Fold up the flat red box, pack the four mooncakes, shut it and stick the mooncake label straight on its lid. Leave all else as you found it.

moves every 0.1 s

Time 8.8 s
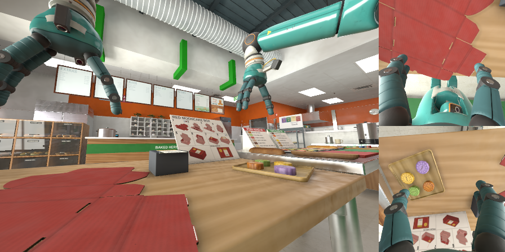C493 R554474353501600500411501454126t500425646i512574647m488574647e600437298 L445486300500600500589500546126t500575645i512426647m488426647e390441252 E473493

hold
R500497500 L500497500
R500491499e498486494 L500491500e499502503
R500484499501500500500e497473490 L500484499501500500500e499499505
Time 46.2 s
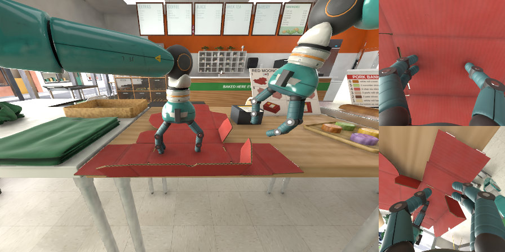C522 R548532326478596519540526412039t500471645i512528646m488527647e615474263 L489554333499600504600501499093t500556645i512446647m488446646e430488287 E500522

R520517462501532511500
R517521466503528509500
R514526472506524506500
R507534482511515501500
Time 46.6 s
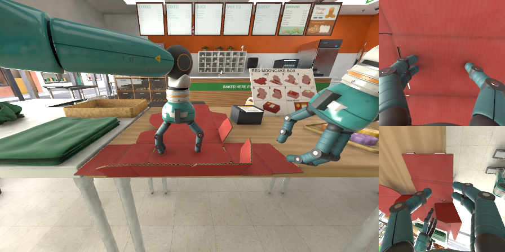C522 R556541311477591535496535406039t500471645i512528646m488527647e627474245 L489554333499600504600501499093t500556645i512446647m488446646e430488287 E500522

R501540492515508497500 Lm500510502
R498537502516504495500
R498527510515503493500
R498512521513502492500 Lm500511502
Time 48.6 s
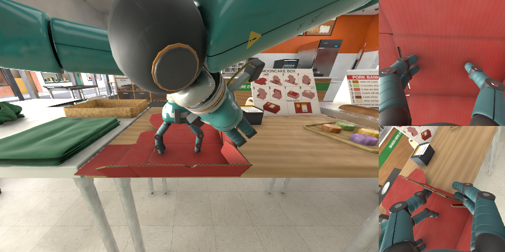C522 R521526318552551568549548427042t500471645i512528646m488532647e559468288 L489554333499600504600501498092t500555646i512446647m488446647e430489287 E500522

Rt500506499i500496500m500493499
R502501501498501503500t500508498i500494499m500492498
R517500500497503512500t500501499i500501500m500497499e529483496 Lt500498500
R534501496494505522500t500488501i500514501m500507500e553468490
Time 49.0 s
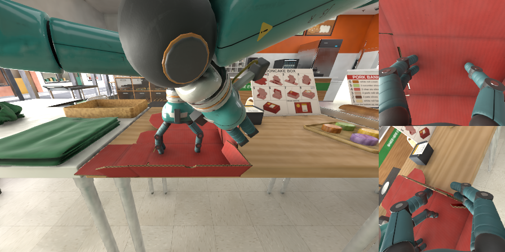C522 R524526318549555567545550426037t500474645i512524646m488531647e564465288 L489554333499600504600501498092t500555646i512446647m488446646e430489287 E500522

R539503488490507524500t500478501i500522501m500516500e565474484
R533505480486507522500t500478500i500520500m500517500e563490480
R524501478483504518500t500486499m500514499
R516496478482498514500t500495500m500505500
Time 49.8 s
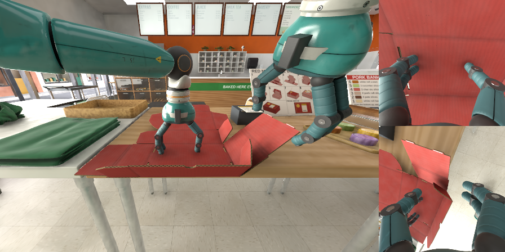C522 R537517305508592537545530416080t500451646i512548647m488548647e605451268 L489554334499600503600501500092t500555645i512446647m488445646e431489287 E500522

R491480512489469501500 L499503502
R488492523490468497500 L497495501
R487499527491468495500 L496487500t500499500
R487500528492468495500 L494480500t500501499m500499500
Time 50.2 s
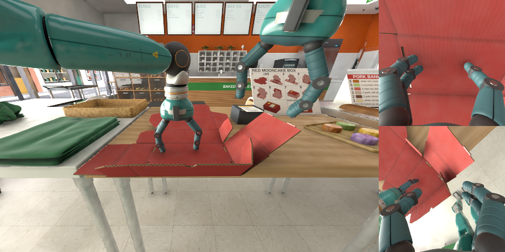C522 R533511312496597522580516442080t500451646i512548647m488548647e603451269 L488551333500600503600500501086t500554646i512446647m488455648e428487286 E500522

R487501527493468495500 L495479498m500492499
R487502527493468494500 L495480498m500491499
R487502528492468494500 L495481499t500501500
R487502526493470495500 L495483499
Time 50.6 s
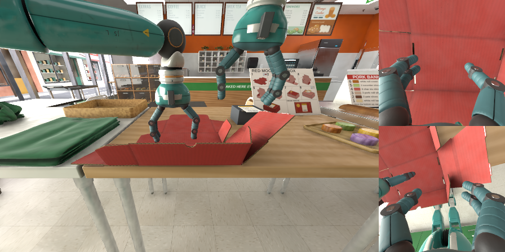C522 R527511323498600508599504484080t500451646i512548647m488548647e591454278 L485542333501600504600499501091t500555645i512446647m488447647e425482287 E500522

R492502516496481497500 L497490499
R498502506499493499500 L499497499
hold
R501501500500500500500
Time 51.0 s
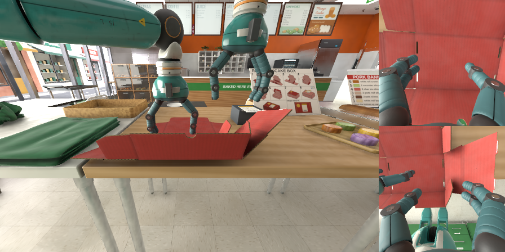C522 R525511327499600504600501501080t500451646i512548647m488548647e585455281 L485539333501600504600499501092t500556645i512446647m488447647e424481287 E500522

R500501500
hold
hold
R500502499e500497500
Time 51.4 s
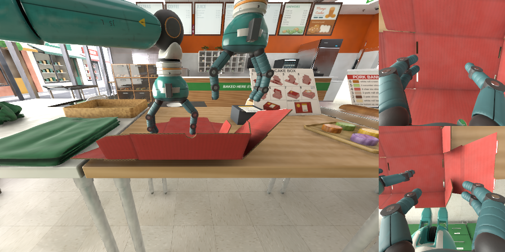C522 R525511327499600504600501501080t500451646i512548647m488548647e585455281 L485539333501600504600499501092t500556645i512446647m488447647e424481287 E500522

hold
L499501500
R500499500
hold
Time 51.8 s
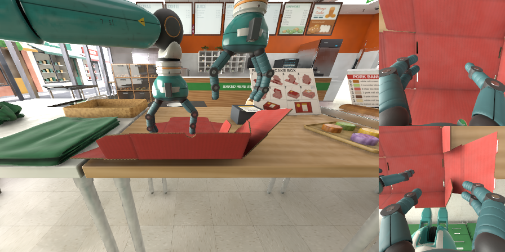C522 R525511327499600504600501501080t500451646i512548647m488548647e586454280 L484539333501600504600499501092t500556645i512446647m488447647e424481287 E500522

hold
R492509503 L490482492t500489500i500508500m500507500
R483516507 L480463485t500486500i500512500m500511500
R479518508 L476455483i500512500m500511500
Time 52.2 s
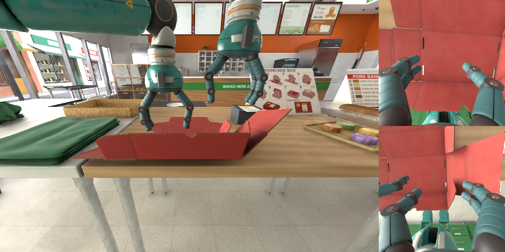C522 R521514328499600503600501501080t500451646i512548647m488548647e582456282 L480531329500600504600499501079t500548646i512452647m488452647e417477286 E500522

R481518508 L476457482500499500500i500512500m500511500e475483493
R483520508 L477462482499496500500t500497500i500512500m500512500
R484521507 L478471481499490500500t500497500i500512500m500512500
R486525505 L478485478498481500500t500493500i500506500m500511500
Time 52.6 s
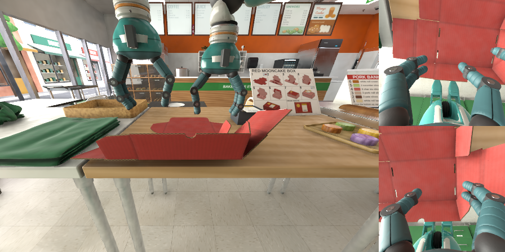C522 R513523332499600503600501501080t500451646i512548647m488548647e574461285 L470515321501600504600499509059t500541646i512466647m488465647e406470283 E500522

R489527503 L478498475498472500500t500489500i500505500m500505500
R490529502 L478504474498468500500t500496499m500503499
R491529503 L478504475498468500500t500486497i500514497m500512497
R491529503 L478504475498468499500t500496500i500503500m500502500
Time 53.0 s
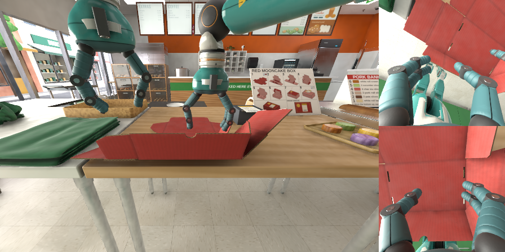C522 R509535333499600503600501501080t500451646i512548647m488548647e569467287 L461515310500600502586499551042t500532645i512472646m488473646e395470277 E500522

R491529502 L479505475499467499500t500487498i500509498m500509498
R493524502 L486509478503468498500t500502501i500496501m500496501
R496520501 L494515482508470497500i500496501
R499518500 L500520485511471497500
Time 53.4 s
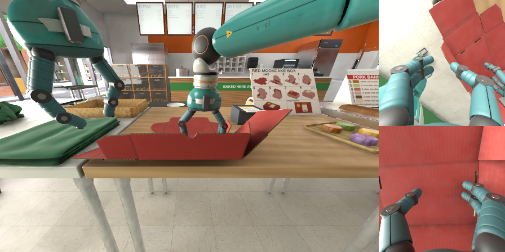C522 R506546334499600503600501501080t500451646i512548647m488548647e565474287 L454519301502600508554493584035t500527645i512475646m488475646e385472270 E500522

R500517500 L503522487513472497500t500502501
R500515500 L504522489513475497500
R500514500 L503522493510480497500
R500512500 L501521499506488498500
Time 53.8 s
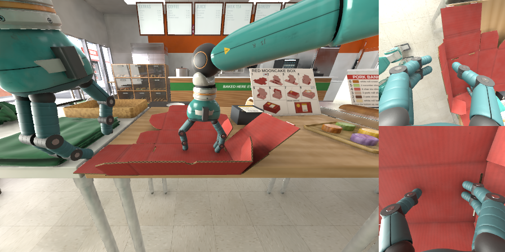C522 R506552334499600503600501501080t500451646i512548647m488548647e564477287 L456528296500597526520475595039t500529645i512473647m488473646e382477267 E500522

R500510500 L500519504
R500511500 L500512505
L500505503
R501510500
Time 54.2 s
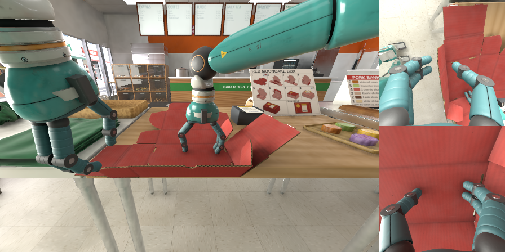C522 R506553334501600503600499501081t500451646i512549646m488549646e562478288 L456534298500596528516473595039t500529645i512472647m488473646e383481267 E500522

Rm500498502
Ri500498501
hold
Rm500497502 L500498502
L500497503
Rt500501499 L500497503
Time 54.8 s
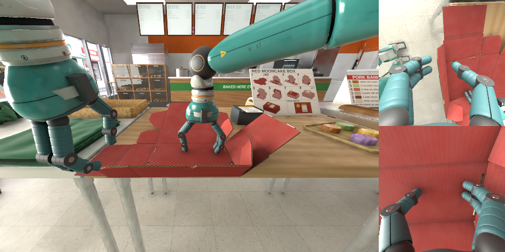C522 R506553335501600503600499501081t500451646i512548647m488549646e562478288 L456533298500596528516473595039t500529645i512472647m488473646e383480268 E500522

hold
Rm500497502
hold
Ri500498500 L500501502
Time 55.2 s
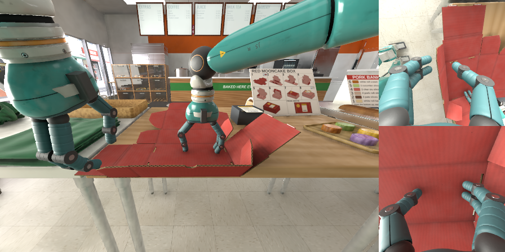C522 R506553334502600503600498501079t500452645i512548647m488548646e562478288 L456533298500596528516473595039t500529645i512472647m488473646e383480268 E500522

L501515505
Rt500500501m500497502 L501532508
L501533514499504501500e504514501
Rm500497502 L501523520500510503500
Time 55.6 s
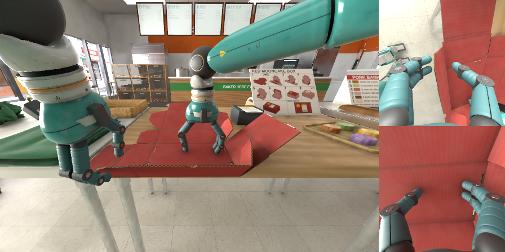C522 R506553334502600503600498501079t500452645i512547647m488548646e562478288 L456544302500596527521474594039t500529646i512472647m488473646e384485268 E500522

L505506525500519505500
Rt500499500i500501500m500496502 L509494526500527507500
L512489524500532509500
L516492520500534510500
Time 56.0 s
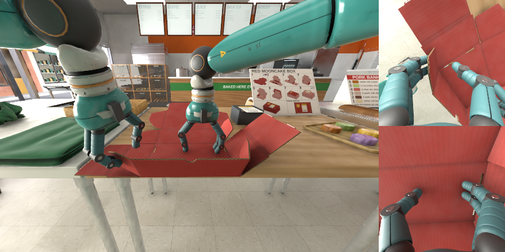C522 R506553334502600503600498501079t500452646i512547647m488548646e562478288 L460542312500596527560478577040t500529646i512470647m488472646e389483272 E500522

L519494516500535510500i500502499
L522495512500535510500i500503499
Rt500499500 L525496507500535510500
L528498502500535509500
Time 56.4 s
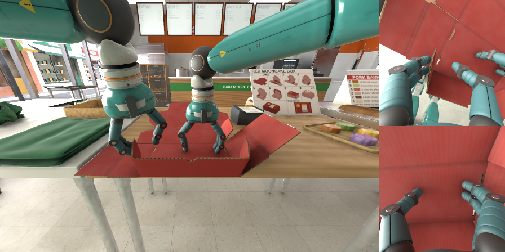C522 R506553334502600503600498501079t500452646i512547647m488548646e562478288 L470541316499596527593490536040t500529646i512473646m488470647e398480278 E500522

L529501495500535509500i500501500
L529503491500535510500i500499500m500504499
L526505488500533509500
L521507486500528508500
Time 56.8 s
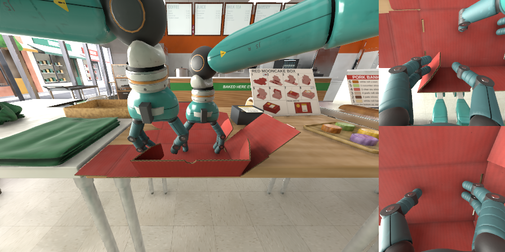C522 R506553334502600503600498501079t500451646i512547647m488548646e562478288 L481542312500596528599504487040t500529646i512472646m488471647e407478283 E500522

Rt500499500 L513506490500518505500m500504500e511496505
L505503496m500504500
hold
hold
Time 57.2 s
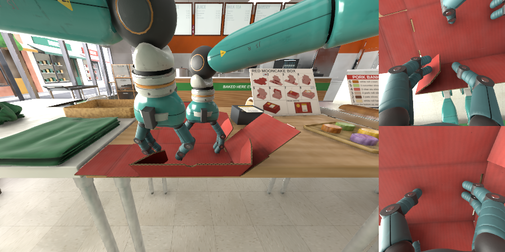C522 R506553334502600503600498501079t500451646i512547647m488548646e562478288 L483543309500596528597507476039t500529646i512472646m488473647e410477284 E500522

Rt500498500
hold
Rm500496502 L501501501
L501502501
hold
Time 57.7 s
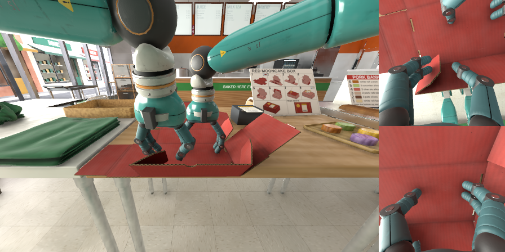C522 R506553334502600503600498501080t500450646i512547647m488548646e562478288 L484543309500596528597507476039t500529646i512472646m488473647e410477284 E500522

Rt500501500 L500502501
hold
Lm500501499
hold
L496494500500498500500m500500499
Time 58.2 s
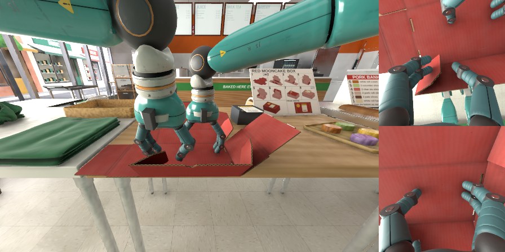C522 R506553334502600503600498501080t500450645i512547647m488548646e562478288 L483543309500596528597507477039t500529646i512472646m488474646e410477284 E500522

L484476498500492498500m500499500
Rm500495502 L474463499500487495500
Rt500501500 L472463503499486493500
L473473513498488492500
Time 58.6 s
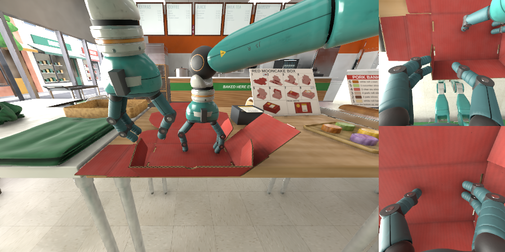C522 R506553335502600503600498501080t500451645i512547647m488548647e562478288 L473529310503596527600499494039t500529646i512472646m488473646e400471280 E500522

L471490528498493489500
L467504540498497487500
L465510544499499486500
L466510544499500485500
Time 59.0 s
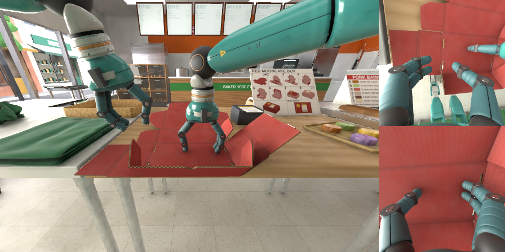C522 R506553334502600503600498501079t500451645i512547647m488548647e562478288 L460530326520595525598479499039t500529646i512472646m488473646e387473272 E500522

L466509544499499485500
L470512544499499486500
L480520543500500488500
L490528542500500490500
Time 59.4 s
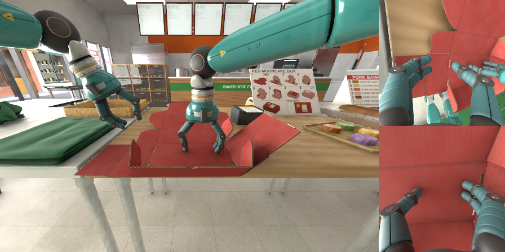C522 R506553335502600503600498501079t500451645i512547647m488548647e562478288 L449536344538589524592460501039t500529646i512472646m488473646e384480269 E500522

L497533541500499492500
L502535539500499493500
L507532535501500494500
L513524525501500496500
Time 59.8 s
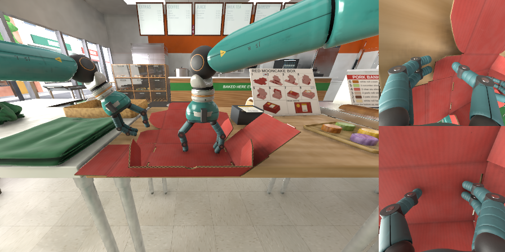C522 R506553334502600503600498501079t500451645i512547647m488548647e562478288 L450549360548585524587451501039t500529646i512472646m488473646e396491276 E500522

L522511510500500500500
L526496496500500506500
L523482482498501513500
L521476475496502517500
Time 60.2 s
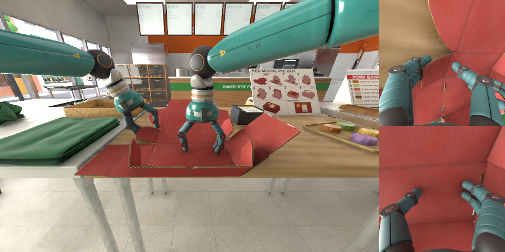C522 R506553334502600503600498501079t500451645i512547647m488548647e562478288 L460546356537590522592462501040t500529646i512472646m488472646e401488279 E500522

L526476478494502518500
L534483484494502516500m500501500
L540492492494501512500
L541501499493501509500
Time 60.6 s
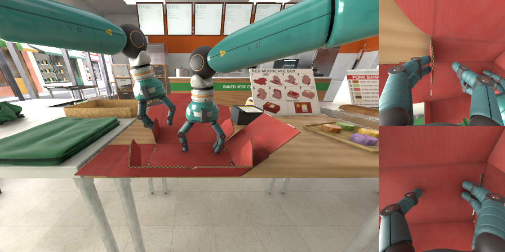C522 R506553334502600503600498501079t500451645i512547647m488548647e562478288 L474540350518597514598482501041t500529646i512471646m488471647e412479285 E500522

L538510504494501506500m500502500
L529513505496501503500i500502500
L515509504i500503500
hold
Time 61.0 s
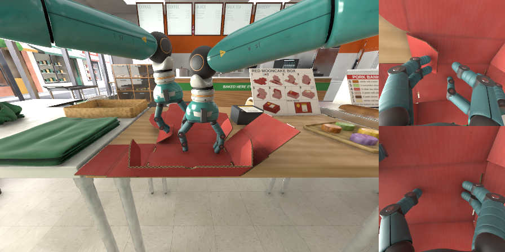C522 R506553334502600503600498501079t500451645i512547647m488548647e562478288 L484543351513599509599486501040t500529646i512471647m488473646e429480288 E500522

Li500503500
Li500503500
hold
hold
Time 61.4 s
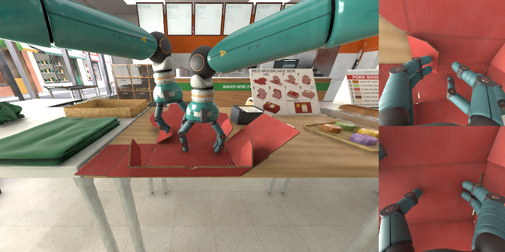C522 R506553334502600503600498501079t500451645i512547647m488548647e562478288 L484543351514599509599486501039t500529646i512473647m488473646e429480288 E500522

L501502502
hold
hold
hold
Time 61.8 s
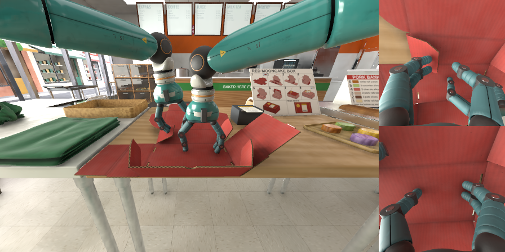C522 R506553334502600503600498501079t500451645i512547647m488548647e562478288 L484544351514599509599486501039t500529646i512473647m488473646e430480288 E500522

L488483499499498500500i500501500
L476467497498495500500
L466466496497487501500
Rm500496501 L462476494495479502500i500499500
